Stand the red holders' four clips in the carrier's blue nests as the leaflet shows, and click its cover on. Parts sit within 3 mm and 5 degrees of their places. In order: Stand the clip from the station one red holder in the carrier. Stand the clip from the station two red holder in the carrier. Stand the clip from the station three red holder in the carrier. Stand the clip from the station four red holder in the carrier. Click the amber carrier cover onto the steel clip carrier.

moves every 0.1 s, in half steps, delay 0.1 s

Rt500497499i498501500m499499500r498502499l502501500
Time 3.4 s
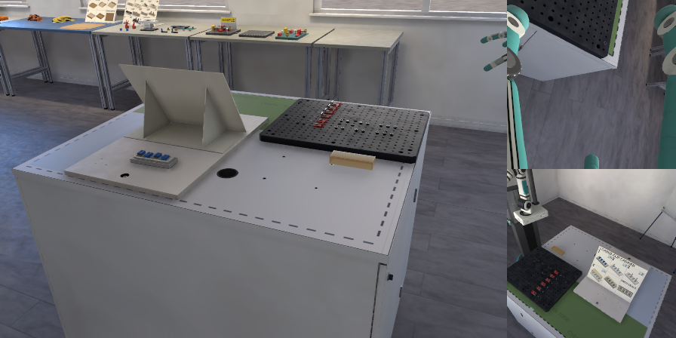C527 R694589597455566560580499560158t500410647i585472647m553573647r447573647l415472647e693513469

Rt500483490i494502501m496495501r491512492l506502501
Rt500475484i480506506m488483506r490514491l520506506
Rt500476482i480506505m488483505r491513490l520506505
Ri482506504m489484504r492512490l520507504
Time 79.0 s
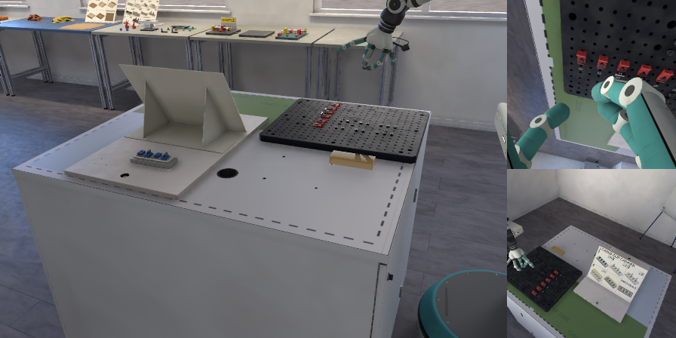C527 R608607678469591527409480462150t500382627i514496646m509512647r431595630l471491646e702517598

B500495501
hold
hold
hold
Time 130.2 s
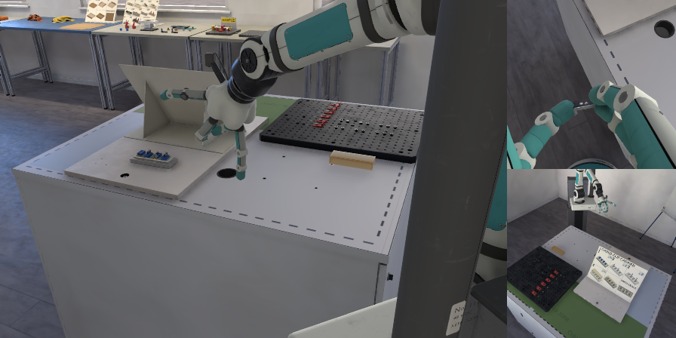C527 R477587473454572552582557493148t500382627i510497647m506508647r431595629l478491645e569513366

B500506497
hold
B502503497
B507510492
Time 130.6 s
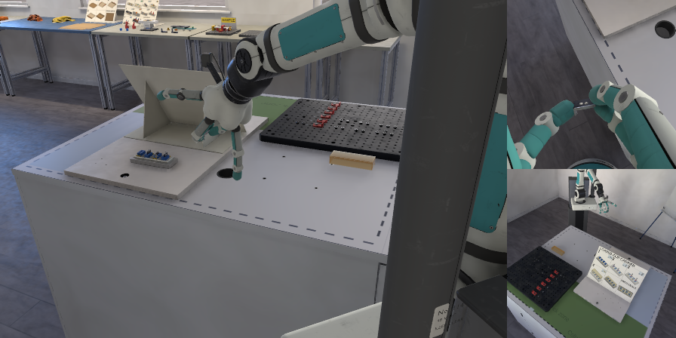C527 R476588473455572553582557492148t500382627i510497647m506508647r431595629l478491645e567513365

B513518487
B519525482
B524532477
B528538472
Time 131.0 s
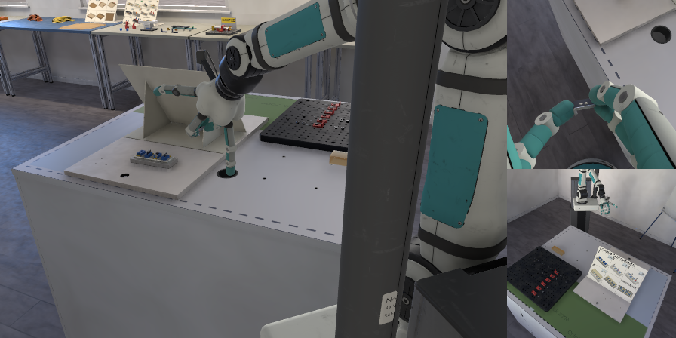C527 R471587480457572555581557488148t500382627i510497647m506508647r431595629l478491645e559513368

B532543469
B536547465
B539550462
B541553461
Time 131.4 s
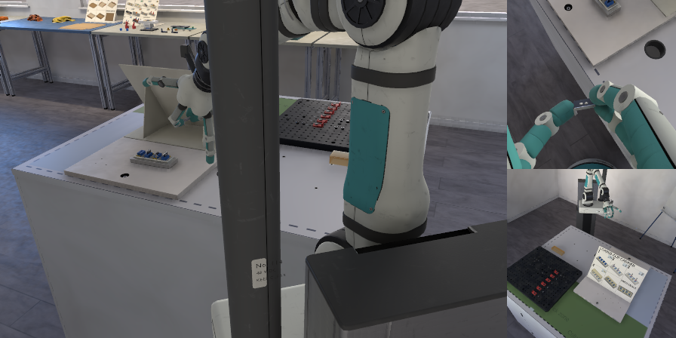C527 R461587497463572559580557480148t500382627i510497647m506508647r431595629l478491645e538513376

B541554460
B542554459
B541553460
B540552462
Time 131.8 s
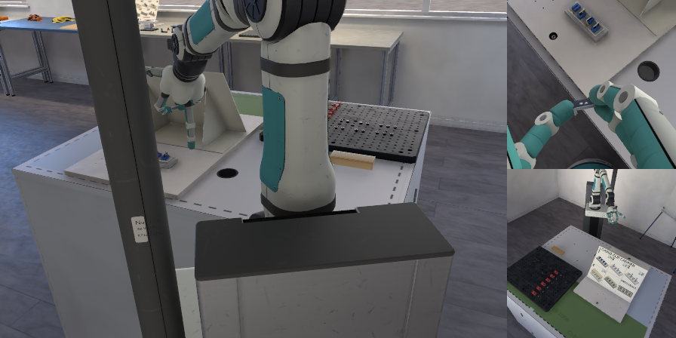C527 R451587519470572563577557471148t500382627i510497647m506508647r431595629l478491645e513513390

B537549464
B534545467
B530540470
B526534474
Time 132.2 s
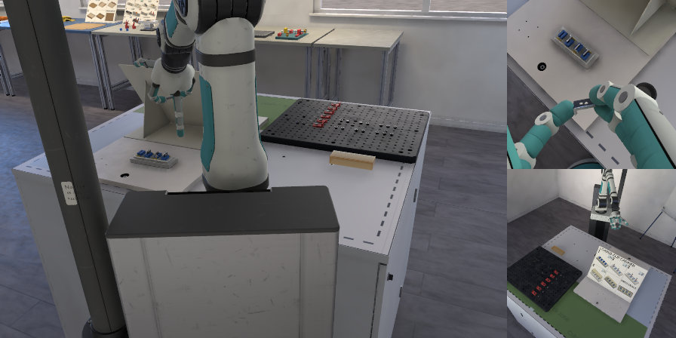C527 R445588540477572566573557463148t500382627i510497647m506508647r431595629l478491645e492513404

B521528479
B516521484
B510514490
B505507496
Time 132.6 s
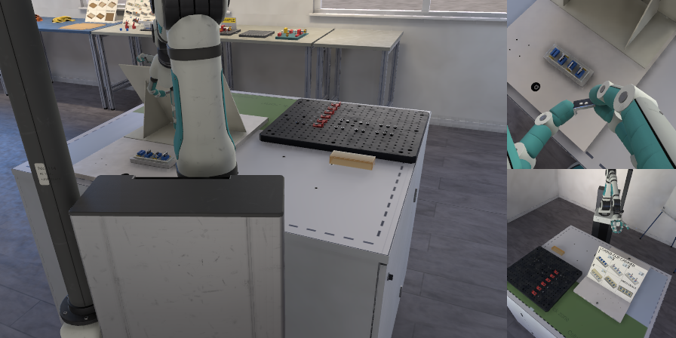C527 R443588551481572567571557458148t500382627i510497647m506508647r431595629l478491645e481513414

hold
hold
hold
hold
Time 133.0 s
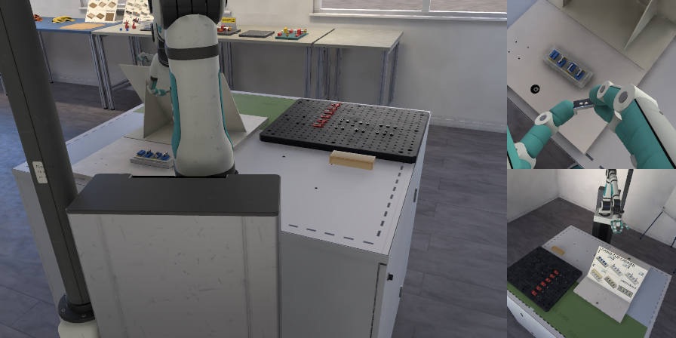C527 R443587552481572567570557458148t500382627i510497647m506508647r431595629l478491645e479513415

hold
hold
hold
R491514508496496496500
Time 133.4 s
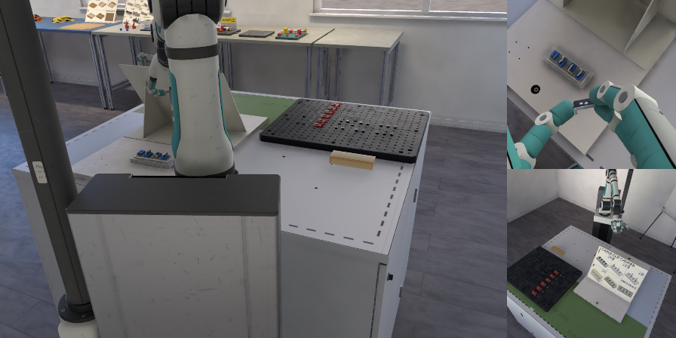C527 R442588552481572567571557458148t500382627i510497647m506508647r431595629l478491645e479513416

R477532519492492489500
R467548532487488484500
R461556538485484481500
R454564542482480479500
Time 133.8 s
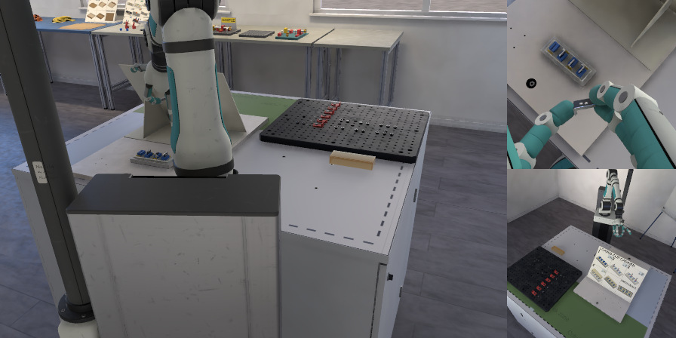C527 R437596557484578560578547459148t500382627i510497647m506508647r431595629l478491645e476513425

R450570546481478477500
R447574549481476477500
R447576549479476479500
R446576547479476481500
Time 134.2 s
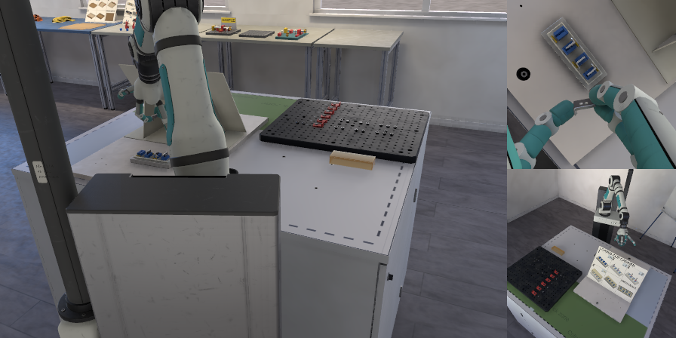C527 R425612567490589545591526468148t500382627i510497647m506508647r431595629l478491645e467519447

R446574547479476481500
R448572547479476484500
R451572545479476484500
R456564540482478487500
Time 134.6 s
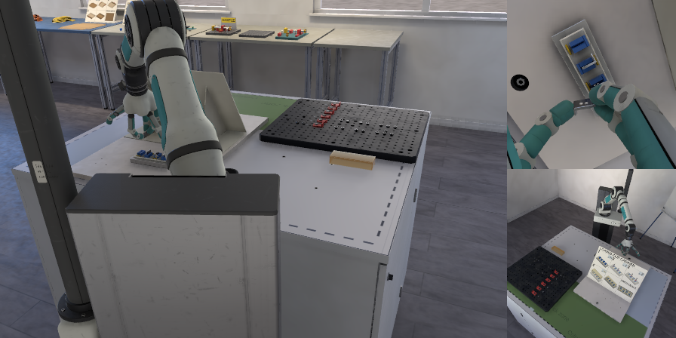C527 R413629578496596527598509483148t500382627i510497647m506508647r431595629l478491645e456534469

R460552533485480490500
R470540526487484493500
R480530520490488496500
R490516510
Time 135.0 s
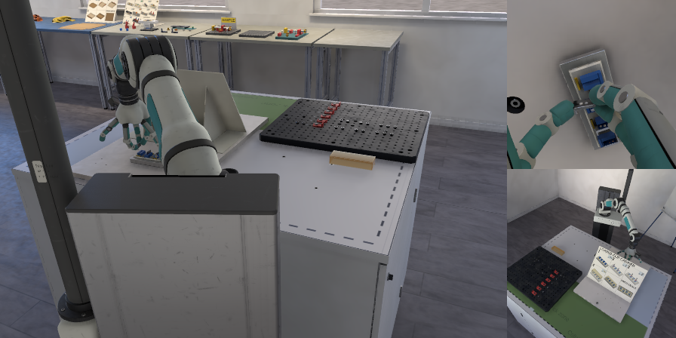C527 R405641585501599515600499496148t500382627i510497647m506508647r431595629l478491645e447553484

hold
hold
hold
R506504500
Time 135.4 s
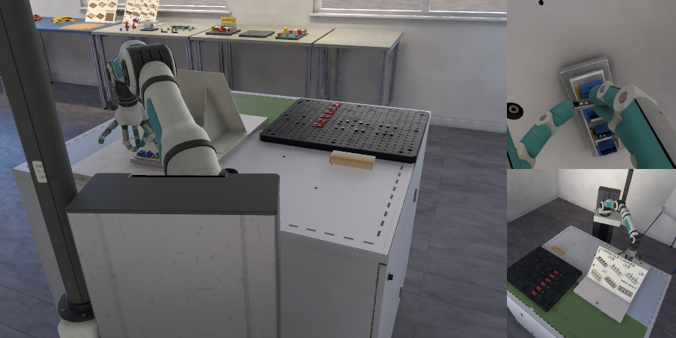C527 R404642586501599514600499498148t500382627i510497647m506508647r431595629l478491645e446557486

R508510503503500500500
R507510502
R503506500
R501504499
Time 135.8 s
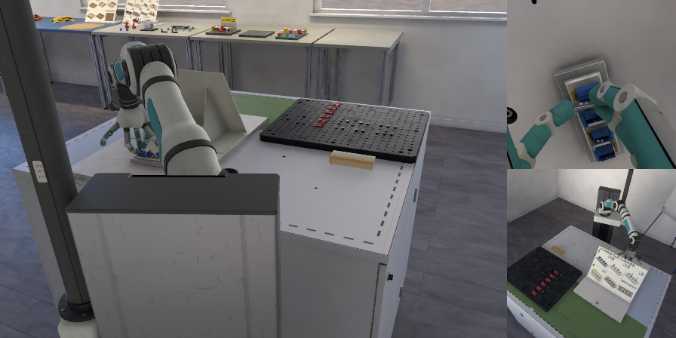C527 R405645586501599515600499498148t500382627i510497647m506508647r431595629l478491645e446557487

R503504497
R503504497
R503502497
hold
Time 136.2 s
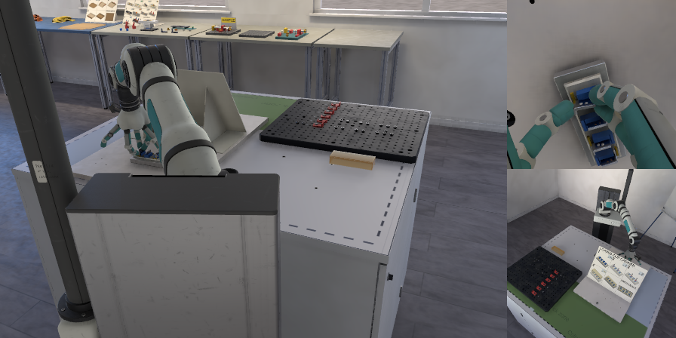C527 R405646586501599515600499498148t500382627i510497647m506508647r431595629l478491645e446558487

hold
R501500499i503499500m502502500l493498500
Ri504499500m503504500l492497499
Ri506498500m504505500l492497498
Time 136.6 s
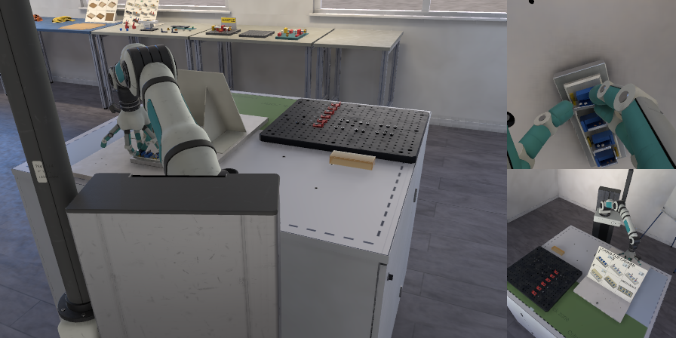C527 R405646587501599515600499498148t500382627i511497647m506508646r431595629l475490645e446558487

Ri502499500m505506501l495498499
Ri499500500m503504502l499500501
Rm501501502l501501501
Ri499501500m498499501l502502502
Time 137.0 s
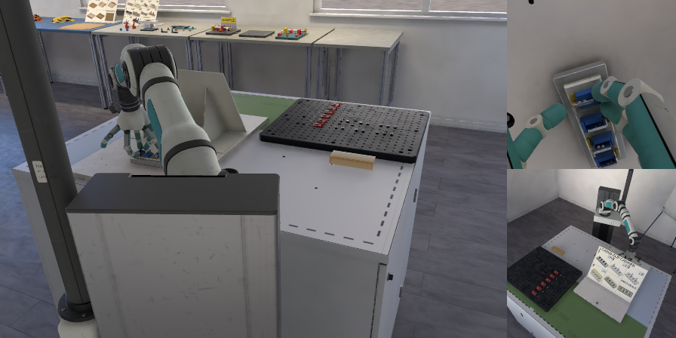C527 R405646587501599515600499498152t500382627i514495647m511513648r431595629l469488645e446558487

Ri498501499m497497499
hold
Ri497501499
Ri497502498m499498499
Ri496502498m498497498
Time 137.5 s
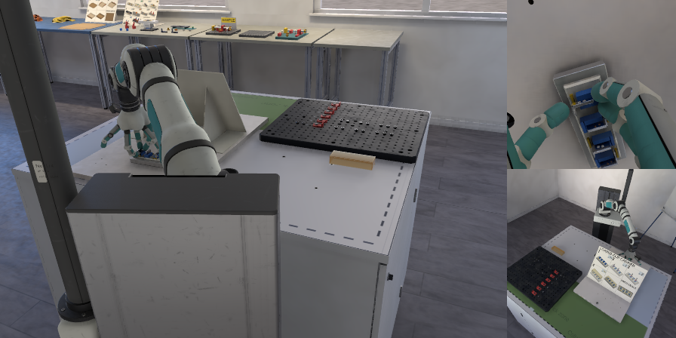C527 R405646587501599515600499498151t500382627i513496647m509512648r431595629l471490646e446558487

Rm497496498
R503496500i499501500m497495497
R504496501i502500501m496494497
Ri502499501m496494496
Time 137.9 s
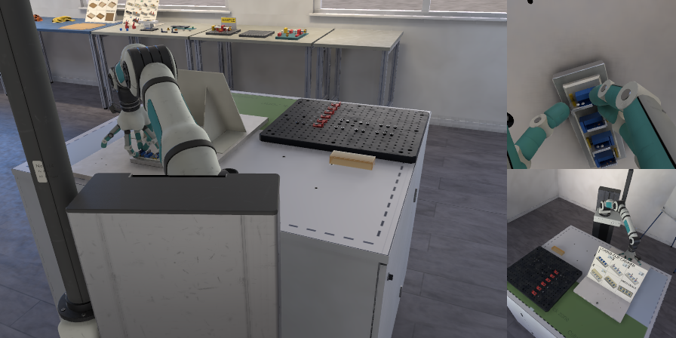C527 R405646587501599515600499498150t500382627i510497646m508511647r431595629l471490646e446558487

Rm499497498
R501498499i501500500m501501501
Rm503503502
hold
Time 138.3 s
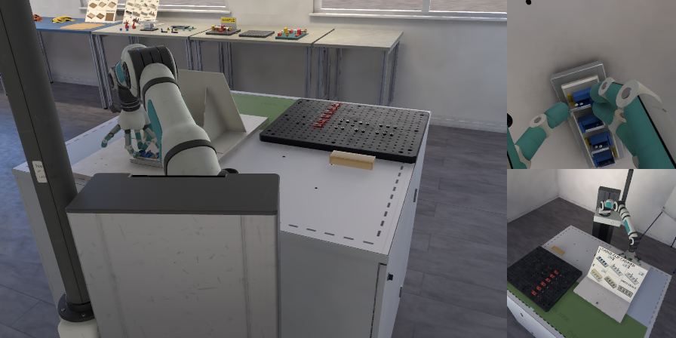C527 R405646587501599515600499498147t500382627i512495647m506508645r431595629l471490646e446559487

Rm502502501
Rm503503502
R504498499m504503502
R506498500m504503502
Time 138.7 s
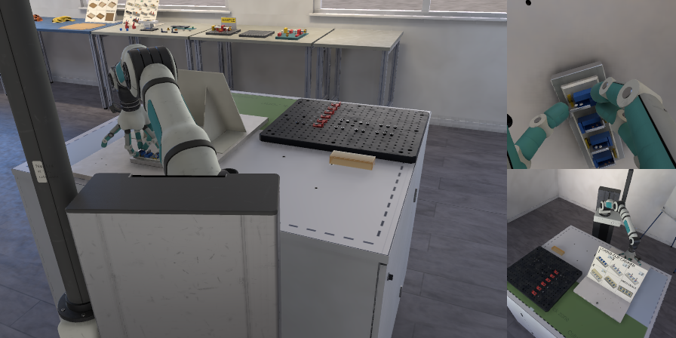C527 R405646587501599515600499498149t500382627i513495647m507510647r431595629l471490646e446559488

Rm501500500
R503496500m498499499l501500500
R503496500l503501499
R503496500m498499499l504501499
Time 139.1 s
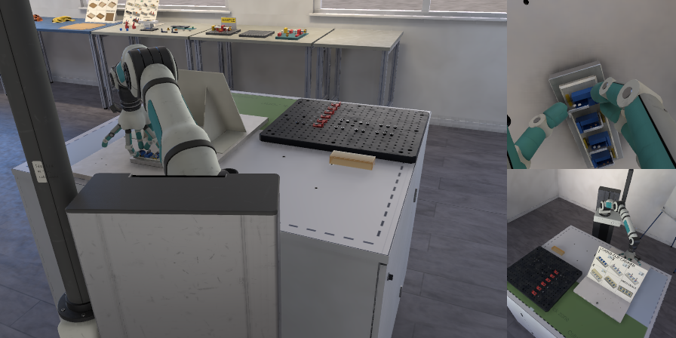C527 R405646588501599515600499498151t500382627i513496647m510512648r431595629l470489646e446559488

R503494500l505502498
R503494500m499499500l506502498
R503494500l506503498
R503494500l501501500
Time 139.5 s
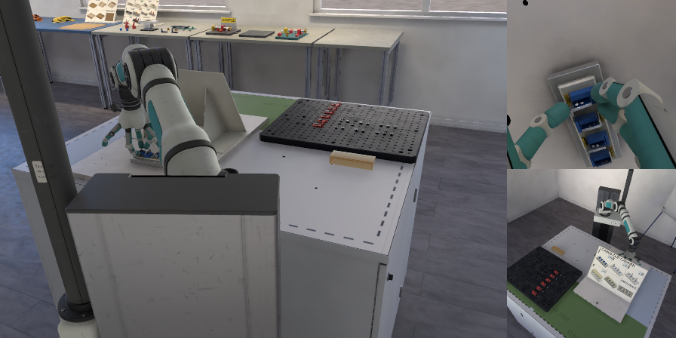C527 R406646588501599515600499498150t500382627i513496647m508511647r431595629l473490645e446559488

Rl497500501
Rl494498502
Rl492497503
Rl496498502
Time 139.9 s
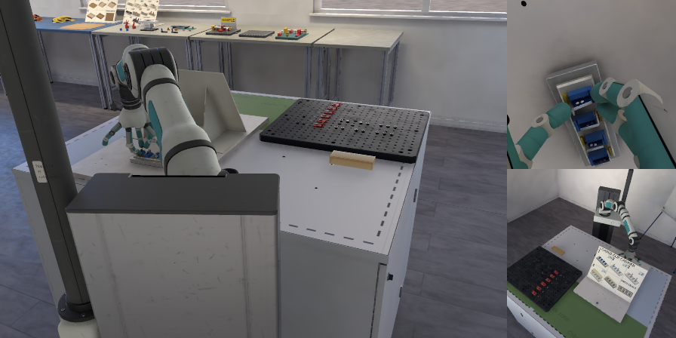C527 R406645588501599515600499498150t500382627i513496647m508511647r431595629l472491646e446560488

Ri501500500l501500500
Rm500501499
R501496496l503502499
hold
R501496496
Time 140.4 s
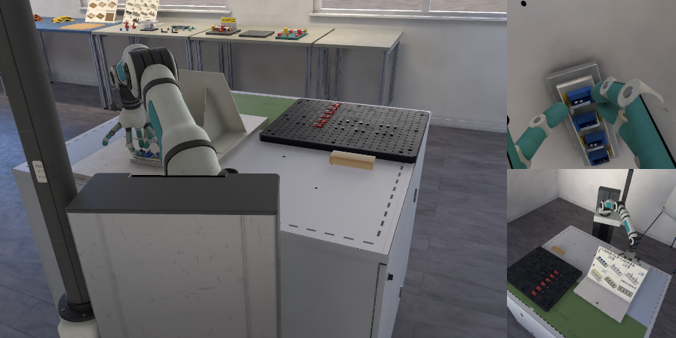C527 R406645588501599515600499498150t500382627i513496647m508511646r431595629l470490647e446559488

hold
hold
hold
R503494497
R503492497
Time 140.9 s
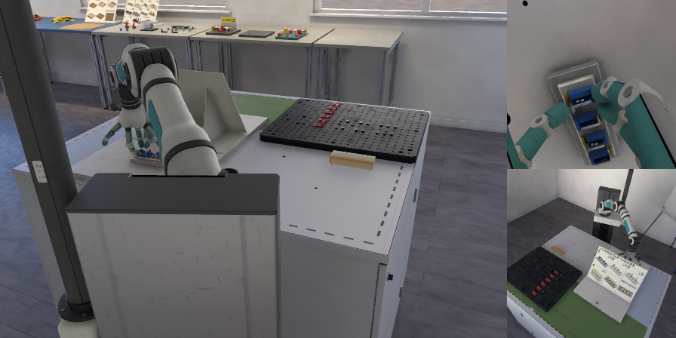C527 R406645588501599515600499498150t500382627i513495647m508511646r431595629l471491647e446559488

R501486499
R501480499
R503466497
R503456497
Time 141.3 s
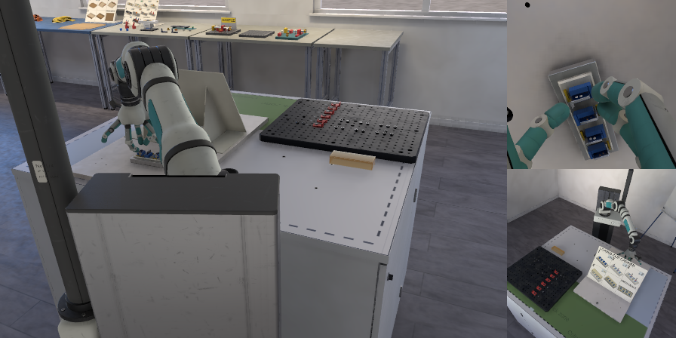C527 R406642588501599515600499498150t500382627i513495647m508511646r431595629l471491647e447559488

R501452499
R501458499
R501472499
R503490497
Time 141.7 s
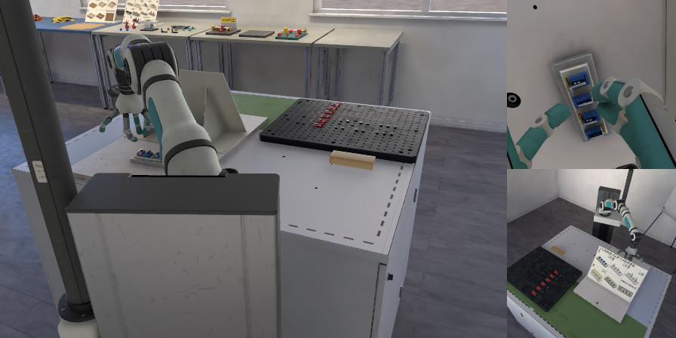C527 R406633588501599516600499498150t500382627i513495647m508511646r431595629l471491647e447557486

hold
hold
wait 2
Rt500501502i505498502m503503502r500499501l496498501
Rt500508507i528491507m513518507r504494506l475492505
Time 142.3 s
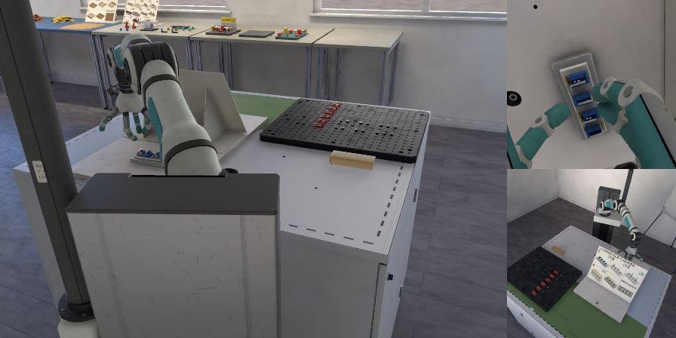C527 R406633588501599515600499498150t500382627i513495647m508511646r431595629l471491647e447556486

Rt500518514i566479502m529540507r510486512l446482500
Rt500524516i585473486m536550501r514481515l427476485
Rt500521512i569478480m533546494r513483512l441481479
Rt500512507i542486479m521529492
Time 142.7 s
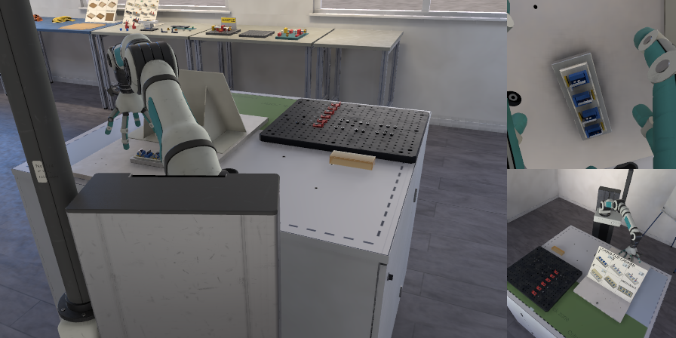C527 R406633588501599515600499498158t500401642i582474649m537552654r441580642l411471646e447556486

Rr504495503l486496489
Rt500502501i510497492l493498494
Rm502502499
R513492493503498500500t500506500m499498500r503496500
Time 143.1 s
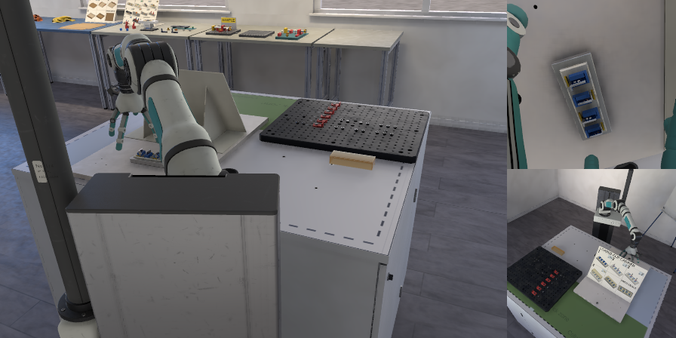C527 R406633588501599515600499498158t500410647i611464631m552572647r447573646l389464630e447556486

R531484489507496499500t500508500m496494500r504494500
R551474484511492497500t500510500m494492500r506492500
R564468477516488496500t500510500m494491500r506492500
R575464474518484493500t500508500m494492500r506491500
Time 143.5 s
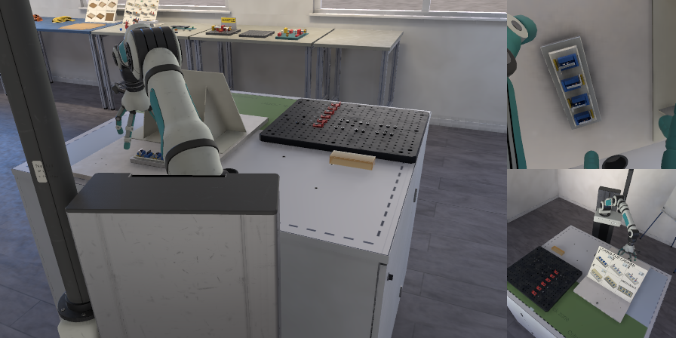C527 R413629587502598522600498502145t500420647i612464630m547565647r452566647l388464629e451548482

R587460474520484492500t500506500m494491500r506491500
R594456473520484492500t500505500m494491500r507491500
R595456472521482490500t500505500m494491500r507491500
R594456470521482490500t500506500m493491500r507491500
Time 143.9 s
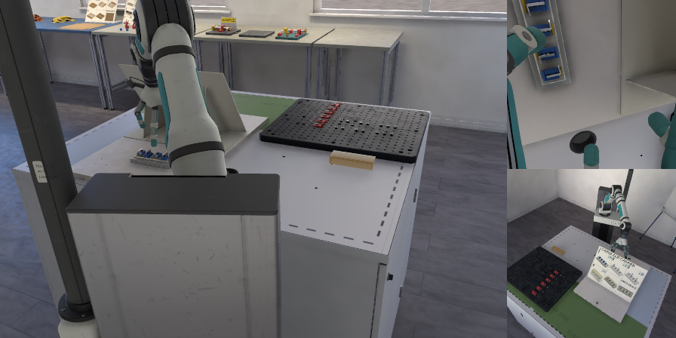C527 R432620582504593537599491514123t500428647i612464630m540555647r460555647l388464629e460532468

R594456470521484490500t500507500m493491500r507490500
R595456472521484488500t500508500m493491500r507490500
R597456473521484488500t500509500m493491500r507490500
R597458473521484488500t500509500m493491500r507490500
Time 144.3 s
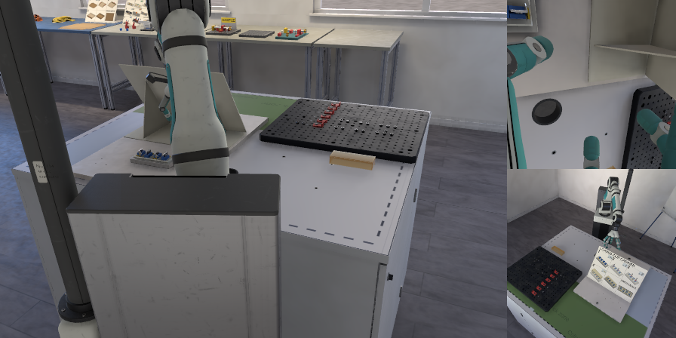C527 R453611576505585553595479525099t500437647i612464630m533545647r468544647l388464629e470521453

R598460472520486486500t500508500m493491500r506492500
R599466473517486486500t500508500m497495500r503496500
R601472477513486485500t500509500m497496500r502497500
R605482482507486485500t500511500
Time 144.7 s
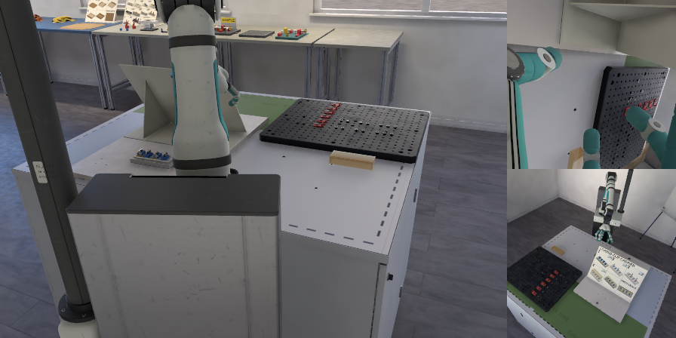C527 R474603571506576565589466532078t500447647i612464630m526536647r474536647l387464629e477515438

R608490484504486485500t500503499m497496499r502497499
R608500487499486484500t500513496i498500502m492489496r508489496l504501503
R606508491495484486500t500502500i500500499m500500499r500499500l500499500
R606518497489484486500t500504500i500499500m499499500r501498500l500499500
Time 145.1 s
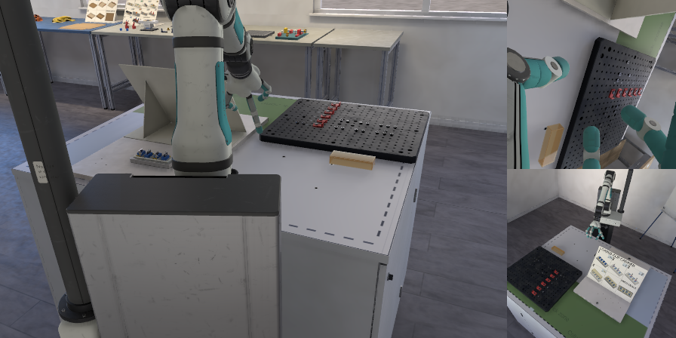C527 R497602569507574567580456541060t500458645i612464630m521529645r478530645l389464631e481514434

R603528500486486486500t500498502m504505502r496505502l498499498
R599536504482486487500
R596542507478486488500
R596544507475486488500
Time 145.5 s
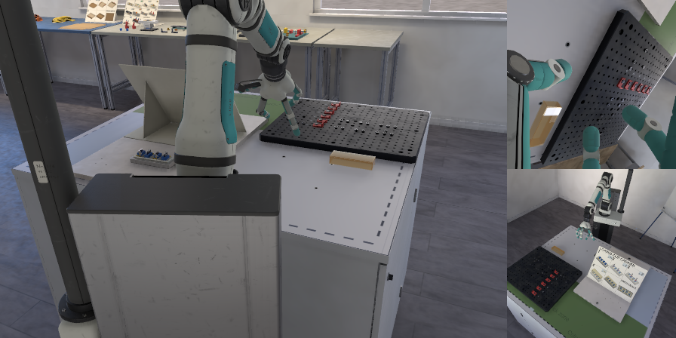C527 R519609569506581558570455555066t500458647i612463629m524533647r476533646l388463629e486517442

R596546507475486491500
R595546508475486491500
R595546508475486491500i501500499
R593546507476484493500
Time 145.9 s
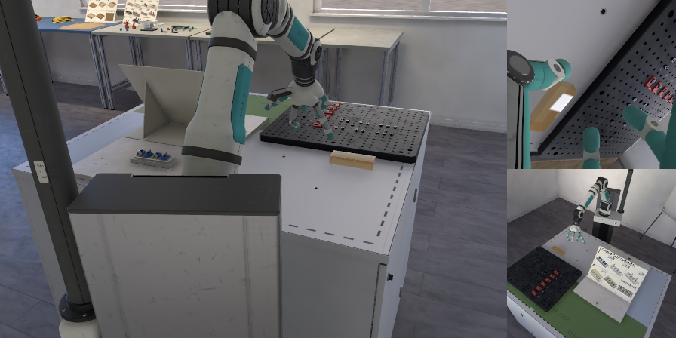C527 R540620571507591542560463571067t500458647i612463630m524533647r475533647l387463629e496524457

R593546507476484493500
R592544508477484494500
R590544510477484494500i502500498
R583542508479486495500
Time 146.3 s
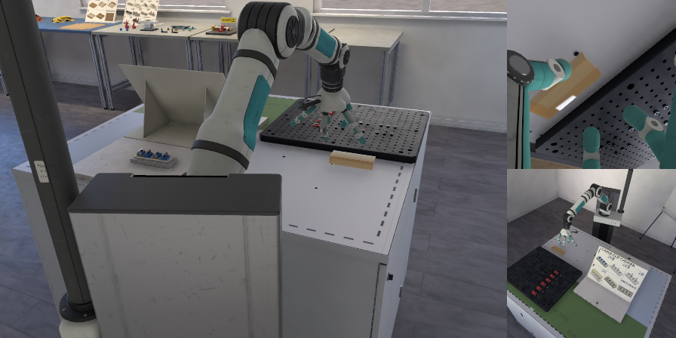C527 R561630573506596526549475583067t500458647i611463631m524533647r475533647l387463629e508537470

R572536505482488496500
R558528502486490497500i503499497
R545522503487492498500
R528514500
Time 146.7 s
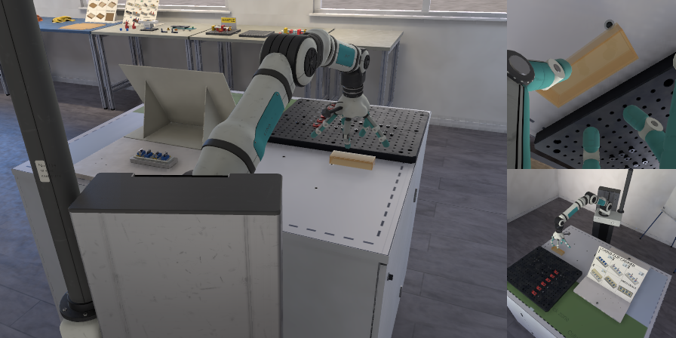C527 R576638574506599513541486590067t500458647i611464631m524533647r475533647l387463629e518553480

R511506500499498499500
hold
hold
hold
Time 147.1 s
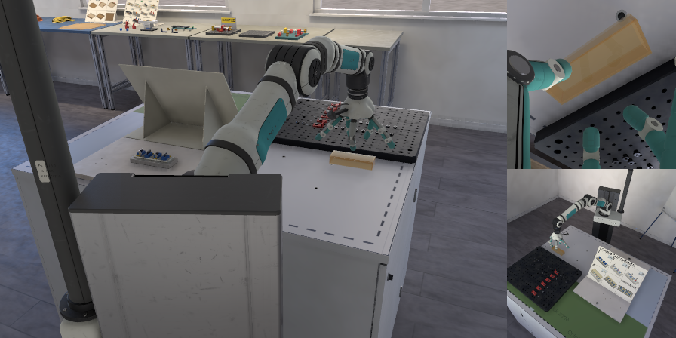C527 R579640574506599511539488591067t500458647i612464630m524533647r475533647l387463629e521559483

hold
R497498500
hold
R496498499
hold
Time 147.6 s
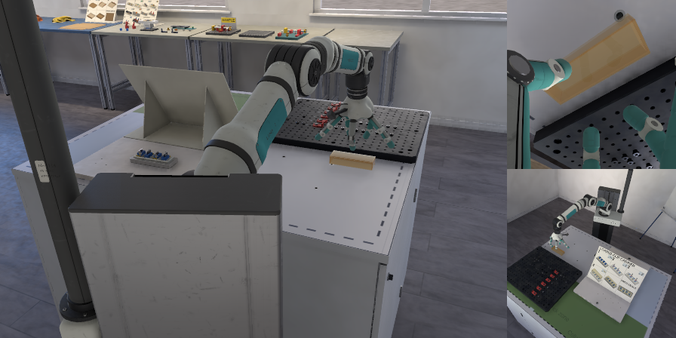C527 R578640575507599511539488591067t500458647i612464630m524533647r475533647l387463629e521559483

R499496499
hold
R499508499497500500500
R497526500494502503500
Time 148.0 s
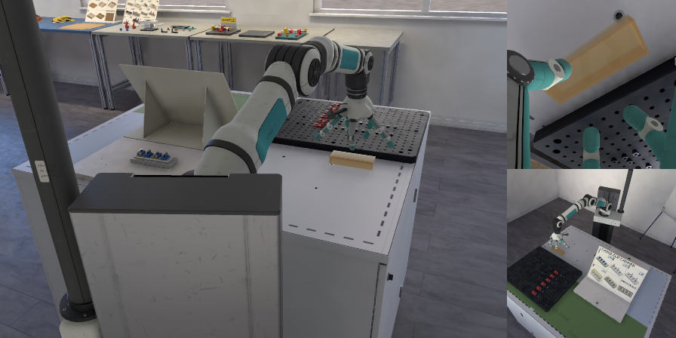C527 R578640575507599511539488591067t500458647i612464630m524533647r475533647l387463629e521559483

R494542503491504506500
R494552503490504507500
R496548501491502506500
R499536499493502504500
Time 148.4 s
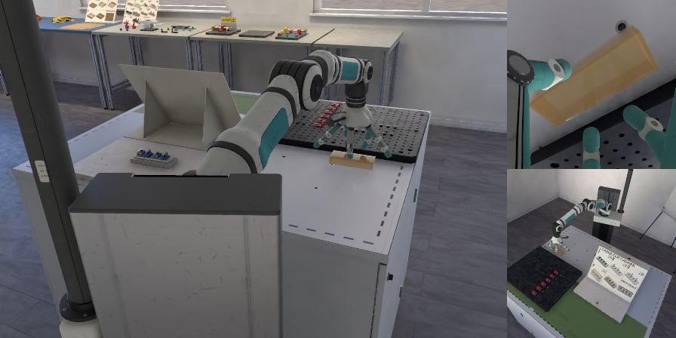C527 R577650576503600504542496591067t500458647i612464630m524533647r475533647l387463629e522569487

R500526497
R500522497497500503500
R499514499
hold
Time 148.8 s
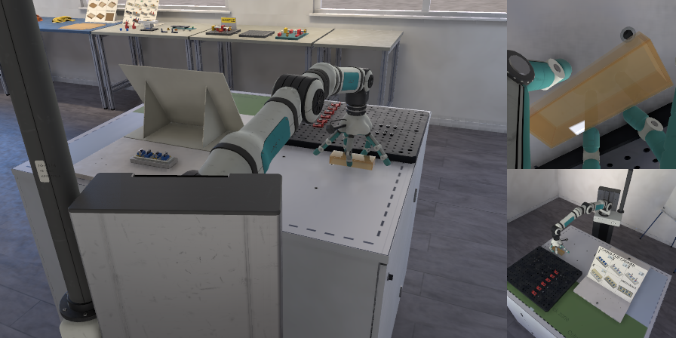C527 R577656575500600500542500591067t500458647i612464630m524533647r475533647l387463629e524577489

hold
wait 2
Rt500504500i501500499m498497500r502497500
Rt500507500m496494500r504495500
Rt500510500m494492500r506492500
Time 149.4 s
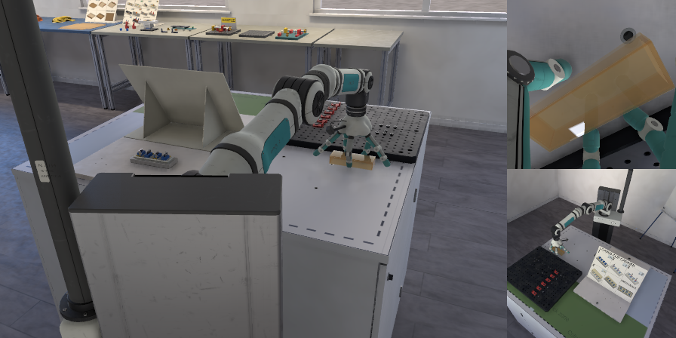C527 R577656576500600500542500591067t500458647i612464630m524533647r475533647l387463629e524578489

R499498496t500511500m493491500r507491500
Rt500511500i502499498m493490500r507490500
Rt500503499m498497499r502498499
Rt500511494i499500500m494491495r505492495l503501503
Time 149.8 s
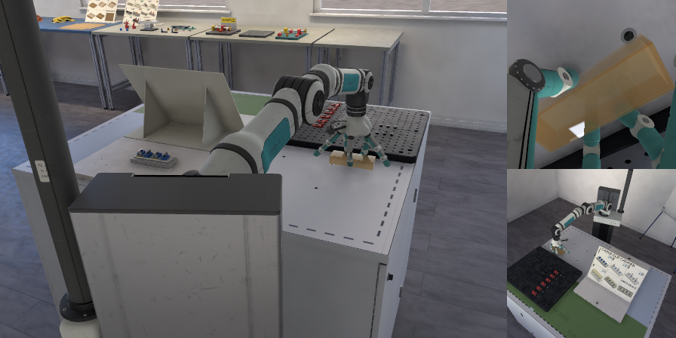C527 R577656576500600500542500591048t500468648i611464631m519526648r481526648l387463629e524578489

Rt500519489i496501503m490486491r509486491l505502504
Rt500522488i493502506m489484490r510485491l506502505
Rt500522489i494502505m490483491r510484492l506502505
Ri496501503l506502505
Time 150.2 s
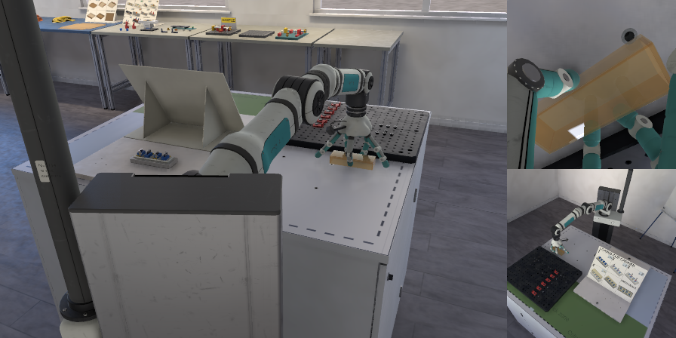C527 R577657575500600500542500591045t500469646i605466636m517525646r482525646l392464632e524578489

Ri497501502l506502505
Rl506502504
Ri498501501m491483492l506502504
Ri497501502l506502504
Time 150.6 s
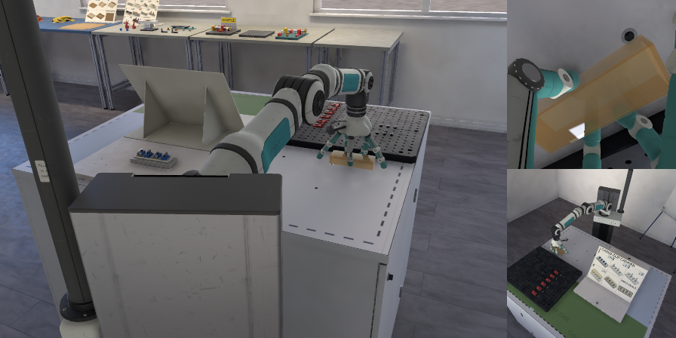C527 R577657575500600500542500591045t500469646i600467639m517525646r482525646l398467638e524578489

Ri496501503l506502504
Ri496501503m492483492r509484493l507502504
Ri498501501l506502503
Ri502500498m492482492l505502502
